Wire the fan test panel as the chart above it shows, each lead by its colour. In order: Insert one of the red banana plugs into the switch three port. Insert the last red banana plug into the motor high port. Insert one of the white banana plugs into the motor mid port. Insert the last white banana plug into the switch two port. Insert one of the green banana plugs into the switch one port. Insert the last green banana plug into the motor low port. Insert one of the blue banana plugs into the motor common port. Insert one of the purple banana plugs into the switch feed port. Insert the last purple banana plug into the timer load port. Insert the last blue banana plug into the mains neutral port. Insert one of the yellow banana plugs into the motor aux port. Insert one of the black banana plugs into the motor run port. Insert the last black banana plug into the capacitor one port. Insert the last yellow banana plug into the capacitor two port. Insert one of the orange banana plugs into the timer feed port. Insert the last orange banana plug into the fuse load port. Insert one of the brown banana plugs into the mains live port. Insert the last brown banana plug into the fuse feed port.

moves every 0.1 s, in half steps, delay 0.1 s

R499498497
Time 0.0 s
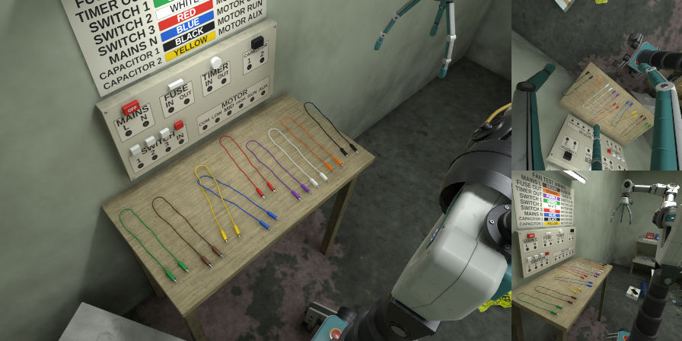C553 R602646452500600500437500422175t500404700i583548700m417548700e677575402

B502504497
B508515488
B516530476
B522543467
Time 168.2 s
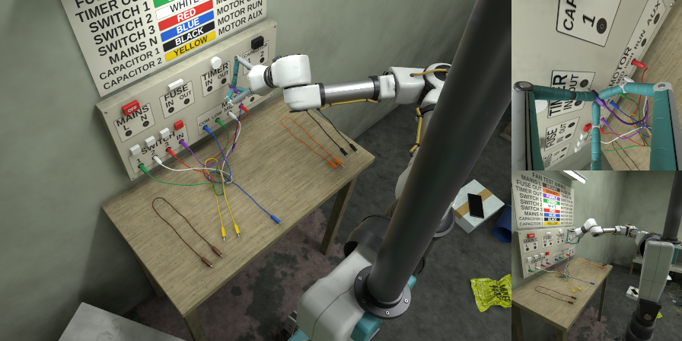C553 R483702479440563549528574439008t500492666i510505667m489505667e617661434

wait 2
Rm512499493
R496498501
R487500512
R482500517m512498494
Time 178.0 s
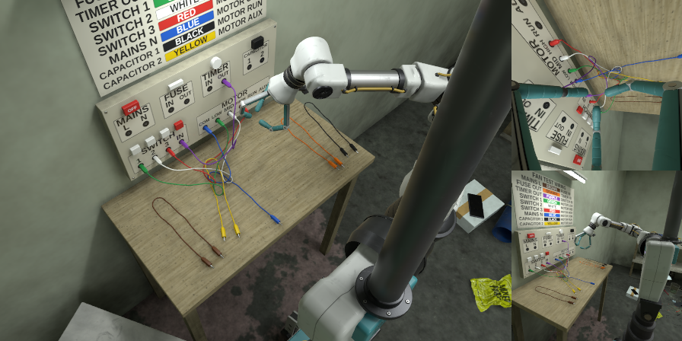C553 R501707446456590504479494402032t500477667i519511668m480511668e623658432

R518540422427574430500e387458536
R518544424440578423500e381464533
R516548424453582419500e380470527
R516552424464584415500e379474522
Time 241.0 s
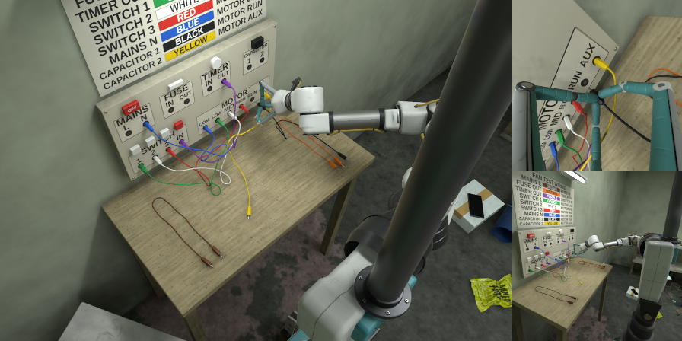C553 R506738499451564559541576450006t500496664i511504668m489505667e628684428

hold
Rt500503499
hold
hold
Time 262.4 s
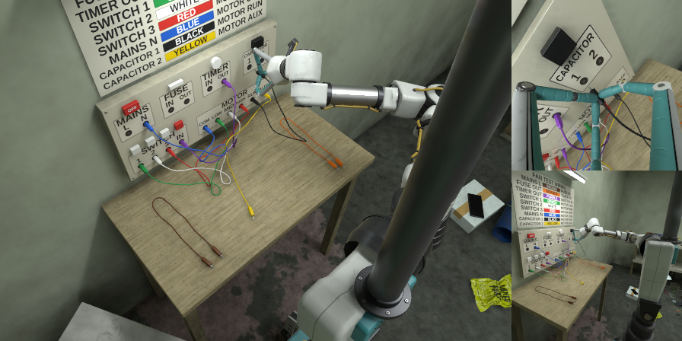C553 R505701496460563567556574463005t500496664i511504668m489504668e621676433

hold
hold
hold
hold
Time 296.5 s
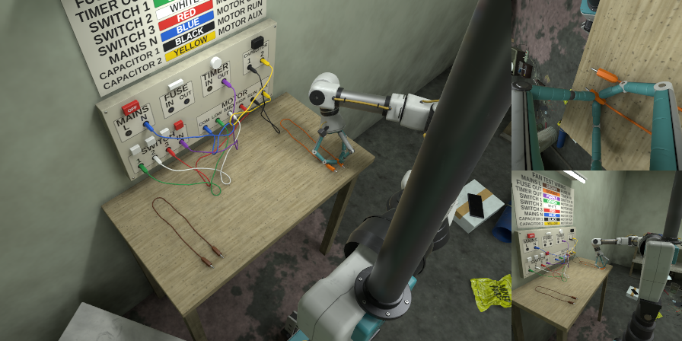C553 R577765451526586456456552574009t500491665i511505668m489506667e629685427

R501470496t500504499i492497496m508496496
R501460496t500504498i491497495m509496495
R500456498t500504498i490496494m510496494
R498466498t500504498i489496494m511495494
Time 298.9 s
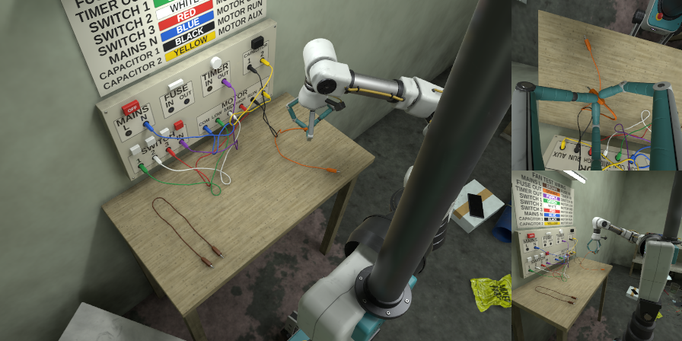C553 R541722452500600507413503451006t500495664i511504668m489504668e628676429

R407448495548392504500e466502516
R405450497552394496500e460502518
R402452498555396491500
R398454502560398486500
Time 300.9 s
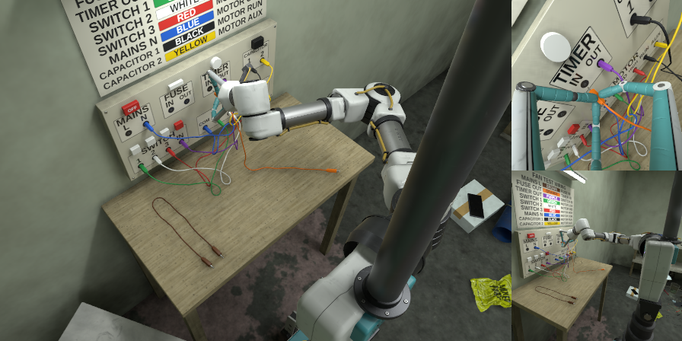C553 R474701471463562570553575461006t500496664i511504668m489505668e585681440

hold
hold
hold
hold
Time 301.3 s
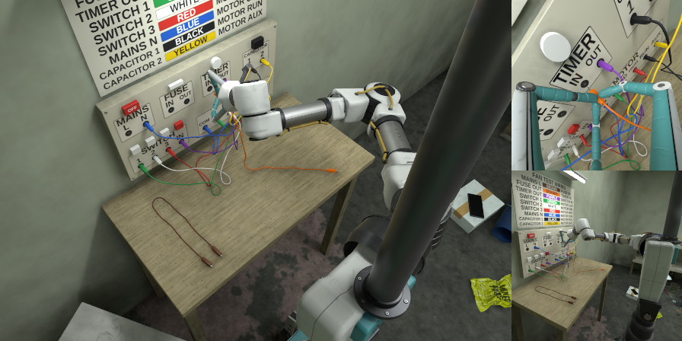C553 R474701471463562570553575461006t500496664i511504668m489505668e585681440

hold
hold
R493498507
R487498514500498500500
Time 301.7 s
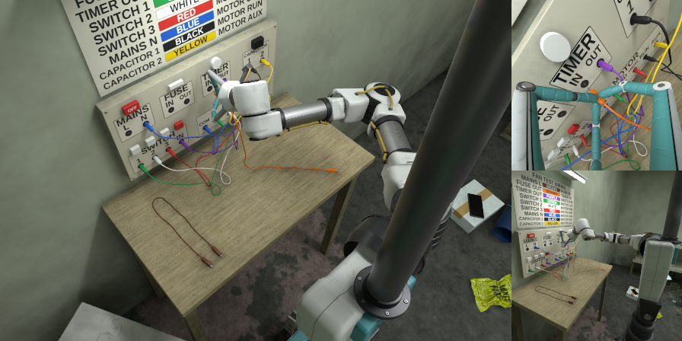C553 R474701471463562570553575461006t500496664i511504668m489505668e585681440

R482500517
R485502513
R489500506e496494501
hold
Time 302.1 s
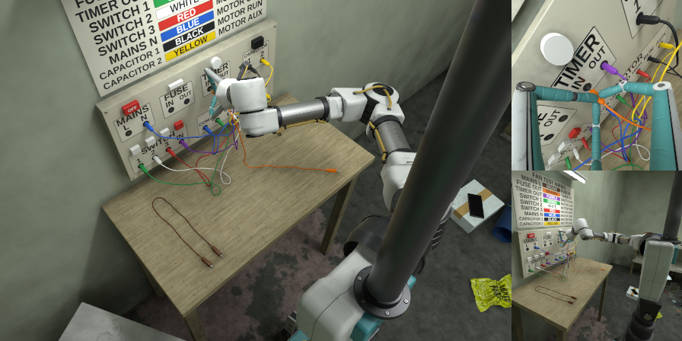C553 R471702474463562569553575461006t500496664i511504668m489505668e584681440

R498498500
R500498500502500500500
R500498500504500503500
R498496500509498506500
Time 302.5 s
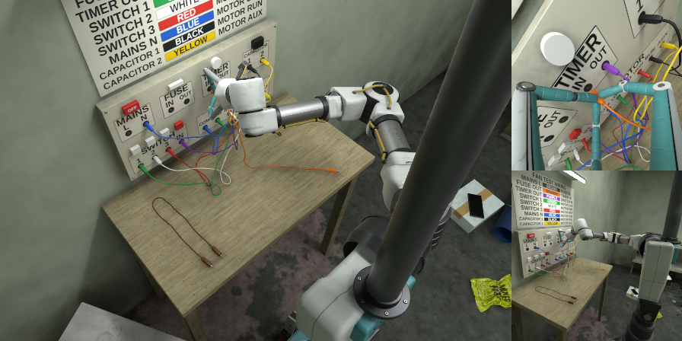C553 R471702474463561570553576462006t500496664i511504668m489505668e584680440

R498496500518496514500
R498494498527492520500
R498496498534490525500i487497492
R499496496533490527500
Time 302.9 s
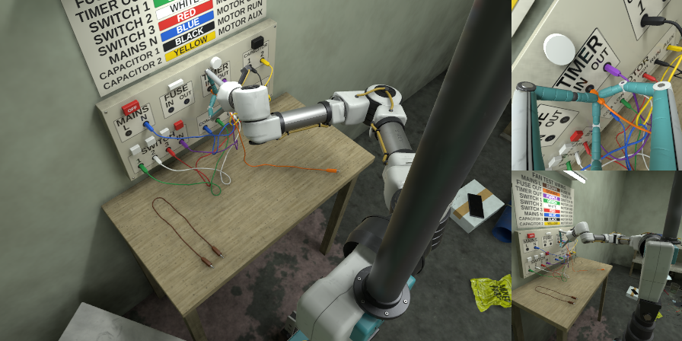C553 R470701475457552574548582470006t500496664i511504668m490505667e587682440

R499498496527492520500t500504498i487495493m512494494
hold
R499496496507496506500
hold
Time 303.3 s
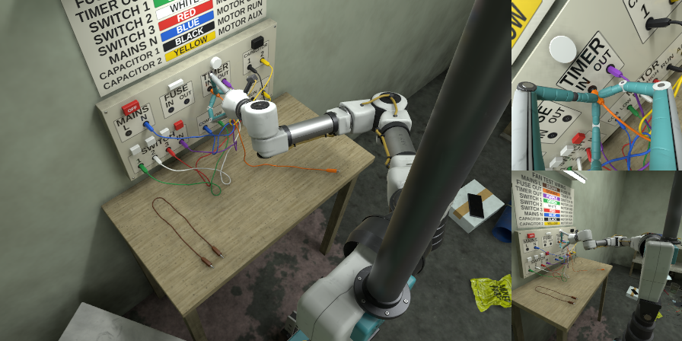C553 R470700475449537578540590483005t500496664i511504668m489505667e593688438

hold
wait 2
R498496498
R496494499t500506496i484494491m515493491
R493494503m516493491
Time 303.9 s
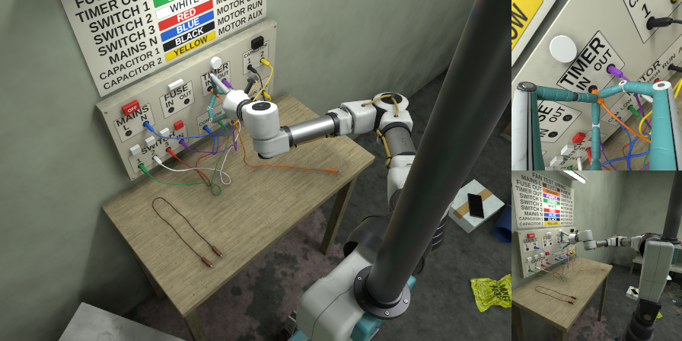C553 R470700475449537577540590484005t500496664i511504668m489504667e594688438

R491494506
R490494510t500506497
R489494512m516492491
R492496511
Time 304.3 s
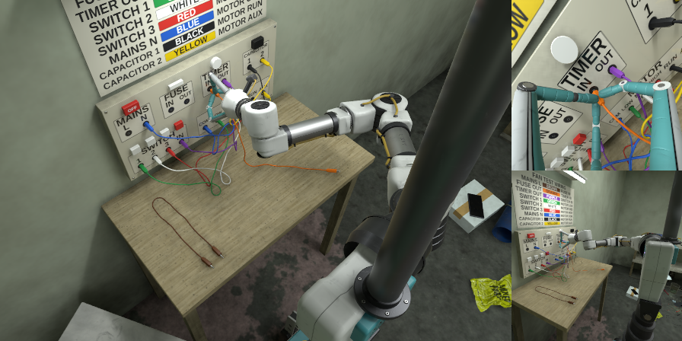C553 R469699476449537578540590484005t500498663i512504668m489505668e593688438

R493496507
R493498507
hold
hold
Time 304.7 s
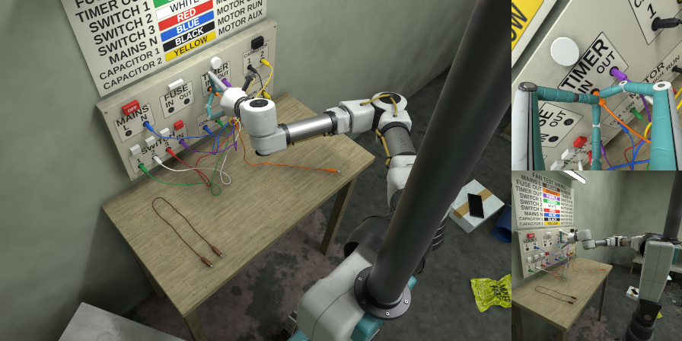C553 R468699477449537578540590484004t500499661i512505668m489506668e592688439

hold
hold
R498498500
R501498496502500502500t500499501i488495492m512494492
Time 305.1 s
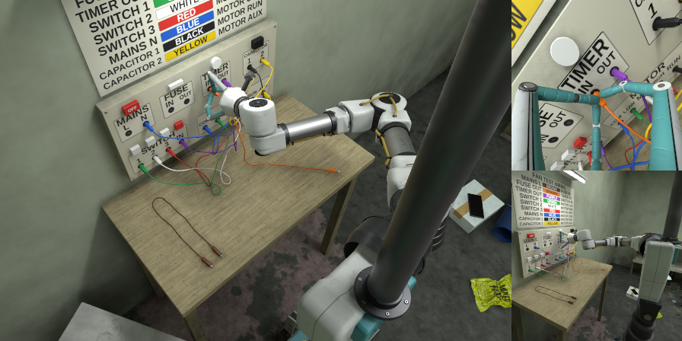C553 R468699477449537578540590484004t500499661i511505668m489506668e592688439

R506498491511496508500t500491505i496500497m504499497
R511498486519492516500t500485506i502503499m498502499
R518502481528488522500t500486505i503504499m497504499
R523504478531486527500t500493502i503505500m497504500
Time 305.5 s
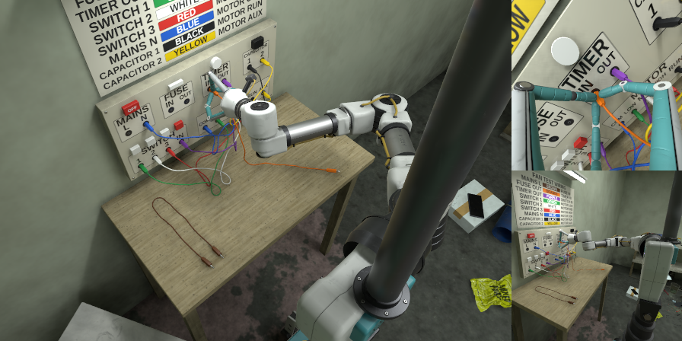C553 R468699477446530578536593490013t500487667i512505667m488506668e596690437

R520506480533484527500i503504500m498503500
R514506482531484527500m499500500
R509506487523488519500m500499500
R504504491514492511500i502502501
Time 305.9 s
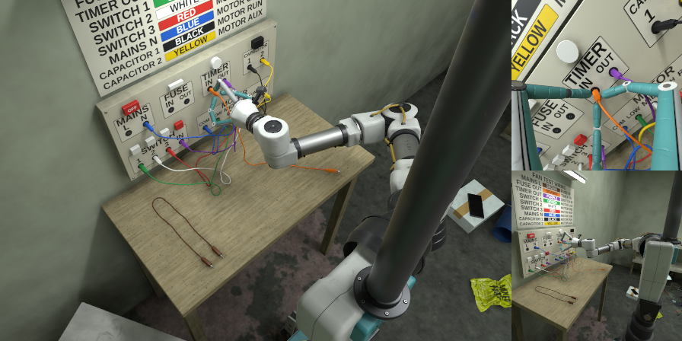C553 R471698474437509577523597508021t500483668i514509667m485509668e605696434

Ri501501501
R499498496
hold
hold
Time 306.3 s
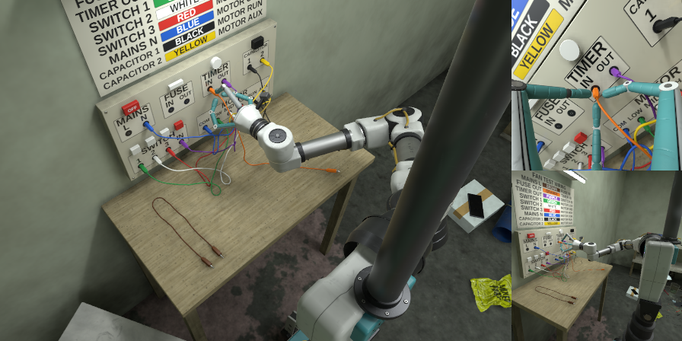C553 R471699473435504576519597512021t500483668i515509667m486508667e606696434

R498498498t500505500i496497500m504498500
hold
R496498497t500505500i496497500m504498500
Rt500505500i496497500m504498500
R496496497t500505500i496497500m504498500
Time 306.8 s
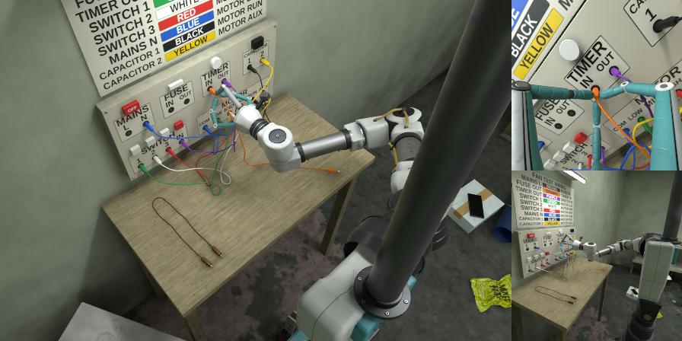C553 R471699474435503576519597512012t500488668i511507667m489506667e606697434

R496494499t500505500i496497500m504497500
R493494503t500505500i496498500m504497500
R490494508t500505497i495497497m505497497
R489496516i494497497m506496497
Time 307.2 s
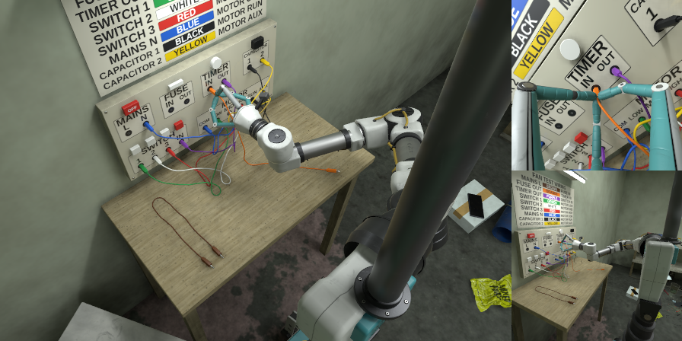C553 R471698473435503576519597512003t500494669i508505668m493505668e606697434

R487496522t500505497i494496497
R486494520
R487494514
R487496514
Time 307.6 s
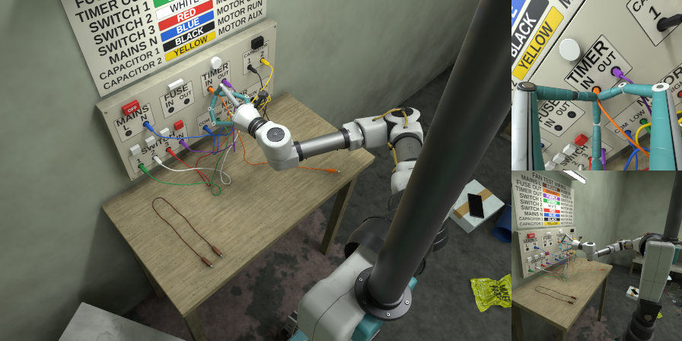C553 R470698474435503576519597512004t500494667i508505666m492505667e605697434

R487498512
R489500512
hold
R491502514t500505497i492495497m509495496
hold
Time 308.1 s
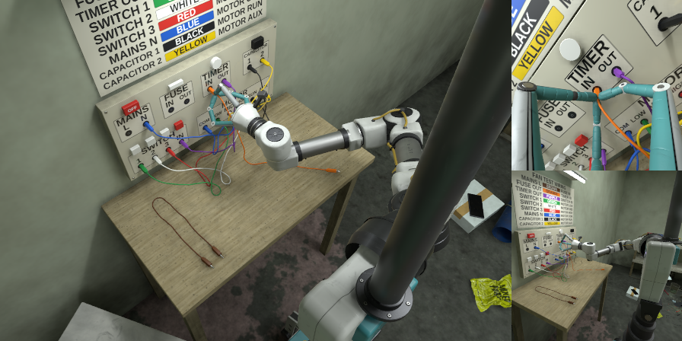C553 R469698475435503576519597512004t500494666i509505666m492505666e604697434

Rt500507497i490494497m510494496
R491500513500500500500i490494497m511494496
Rt500508496i489493496m512493495
hold
Rt500509496i488493495
R494500509t500503498i493496498m507496497
R497500505t500492500i503502500m497502499
R500500502t500484502i510506502m490506501
R502498498t500484502i512507502m488508502
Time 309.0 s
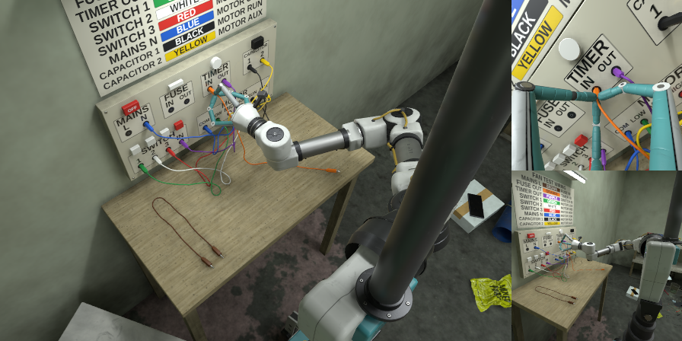C553 R469699475435504576519597512008t500490665i509505665m491505665e604697434

Ri511507502
R511494488t500498500i508505501m497502500
R523488476495498497500
R547482461487496493500i503502501
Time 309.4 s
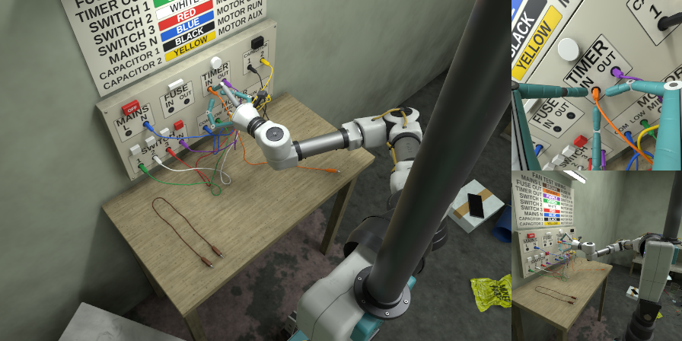C553 R469699475435504576519597512034t500477667i522513667m480512667e606697434

R585476444466490485500
R618480434446486475500i500500501
R632492435433484466500i498499500
R633506439428484463500i497498499
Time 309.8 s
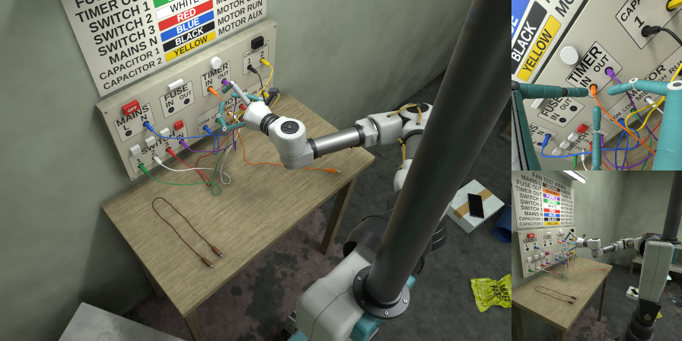C553 R482697468433522570527596495035t500477667i523514668m480512667e623685431

R625518446422490464500i497498499
R624528454410504469500
R621536457401522474500
R616542460397542477500
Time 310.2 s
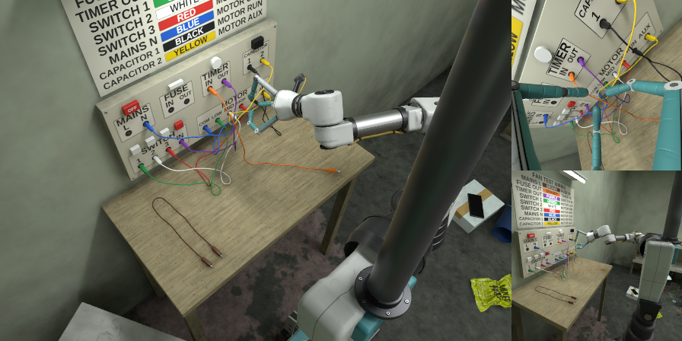C553 R500702460436555554543583465033t500477667i520512667m480512667e636674425

R612546464399558475500
R602548468406574473500
R598550471417584469500e481486514
R591554476428594465500
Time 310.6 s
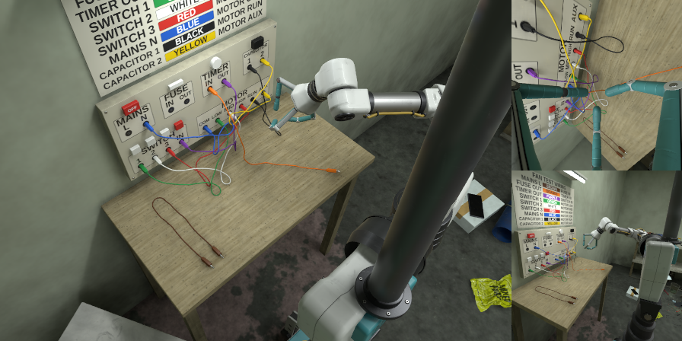C553 R519711454455584530534547418033t500477667i520512667m480512667e640669422

R586556479439600461500
R582558480452604457500
R577560483463608454500
R575562485475610450500
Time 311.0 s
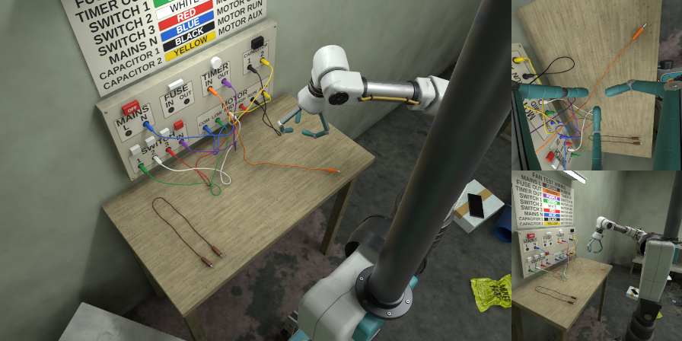C553 R537722450487599510484508402033t500477667i520512667m480512667e634669426

R572564486486612446500e449512528
R570568488499610445500e450514526
R566572487510610443500
R564578488522608443500
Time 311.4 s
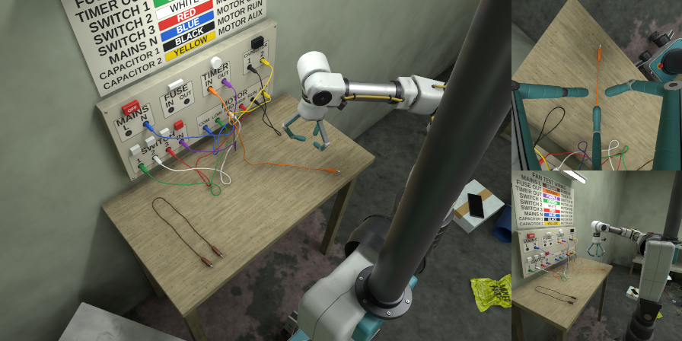C553 R550732447518598500434512426033t500477667i520512667m480512667e626671431

R562584488532606445500e453512521
R557592489539602451500e462504517
R553594490541592459500e471506512
R540590492536570473500
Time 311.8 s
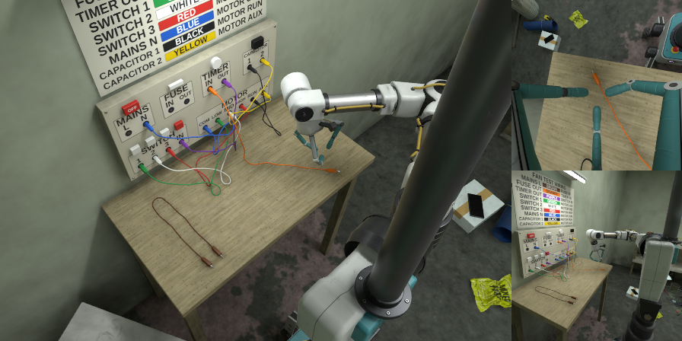C553 R560744446542591497414539469033t500477667i520512667m480512667e620672433

R528578493526546485500
R515554495515526495500
R507530495508512500500
hold
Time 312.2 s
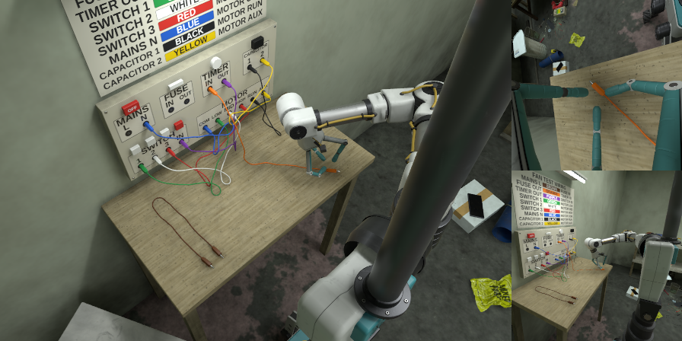C553 R566757445552585495415552505033t500477667i520512667m480512667e618675434

hold
hold
hold
R511510496500504500500t500504500i497498500m503498500
R521522496500508500500t500505500i496497500m504498500
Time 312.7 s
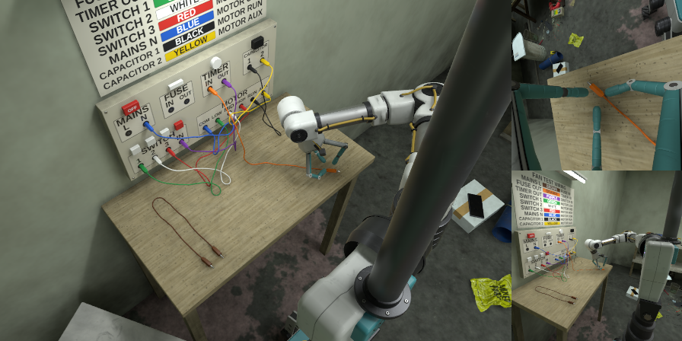C553 R567758445552586496415552506033t500478667i520512667m480512667e618676434

R527532495t500505500i496497500m504498500
R524534495502508500500t500505500i496498500m504498500
R515528497t500505500i496498500m504498500
R507520497t500505500i496498500m504498500
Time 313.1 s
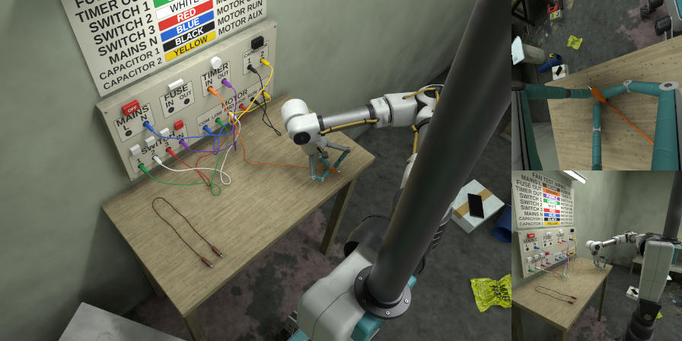C553 R570763444551586494415552510019t500485667i514508667m486509667e620677433

Rt500505500i496498500m504497500
R500506498t500505500i496498500m504498500
Rt500501500i499500500m500500501
Rt500503498i496498498m503498498
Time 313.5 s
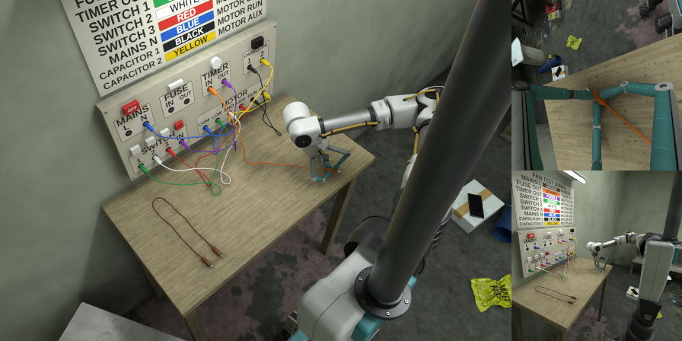C553 R571765444551586494415552511012t500488667i511506668m489506667e621677433

Ri496498497m504498497
Rt500504498
hold
R501502496t500503500
R501498496
R501490496
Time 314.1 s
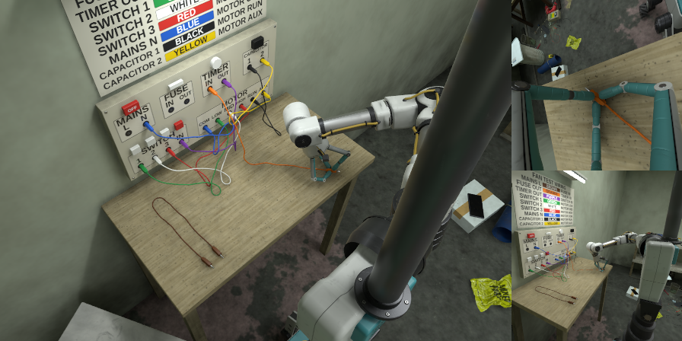C553 R571765444551586494415551511010t500489665i511505667m489505666e621678433

R501480496
R500468498
R500458498i494499497m506499497
R498456498i493498497
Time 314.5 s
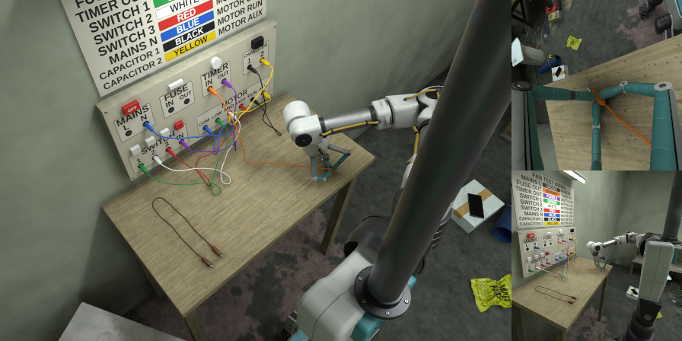C553 R571762444551586494415551511009t500491666i511505667m489505666e621677432

R499466496i493498496m507498496
Rt500502499i492498496m508498496
Ri491497495m509498495
Rt500502499i490497495m510497495
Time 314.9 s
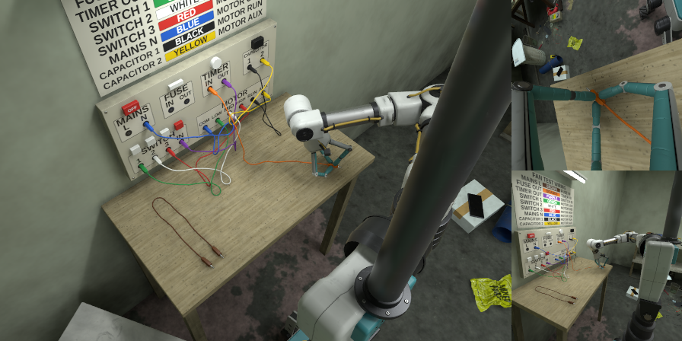C553 R571758444551586494415551511008t500492665i511505667m489505666e622675432

Ri489497494m511497494
hold
Ri489498494
hold
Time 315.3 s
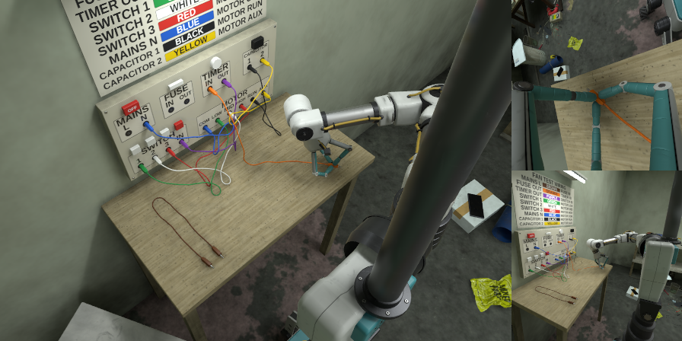C553 R571757444551586494415552511008t500493665i511504667m489505666e622675432

R498492498m511498494
R491468496498496502500
R478440496493486507500i488498493
R453406492483466521500t500500501e511464498
R427386489476442538500
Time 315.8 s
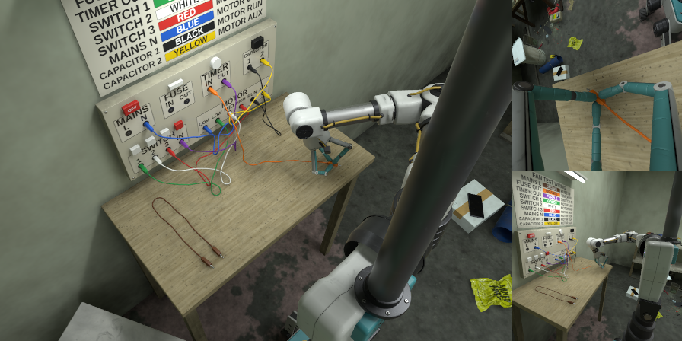C553 R569753444550586494414550507008t500493665i511504667m489505666e622673432

R403378486475422554500i488499494
R389382485477410561500
R381392484487402565500
R374400487497398563500t500499501i488499493m511499494
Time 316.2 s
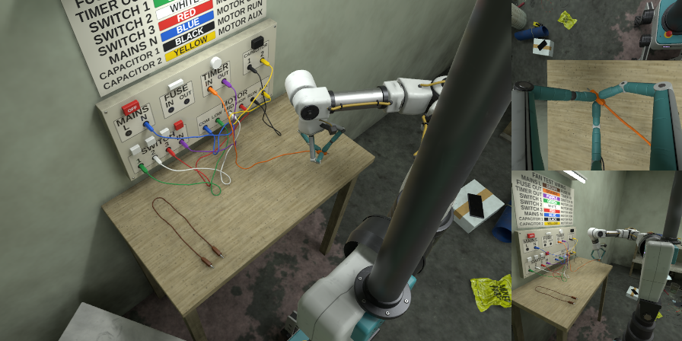C553 R553736443526596498409524466008t500493665i511505667m489506666e625667431

R368410485508394559500
R364414487521394555500e505486497
R360422488533394550500e496486501
R357426489544396544500
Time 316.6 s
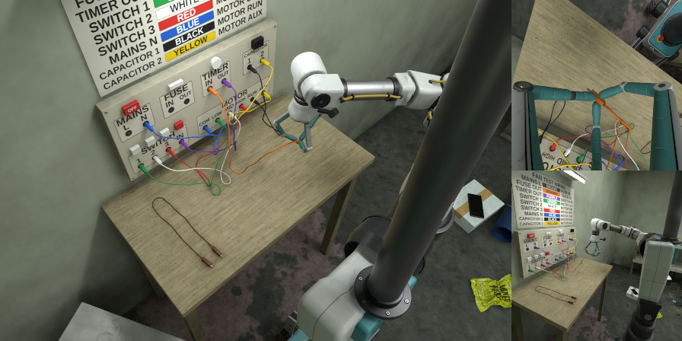C553 R530722442494600508438502422009t500492666i511505666m489506666e625665431

R351430490556398538500
R346434495565402532500i488499493
R339440498574406525500
R336444503582414519500
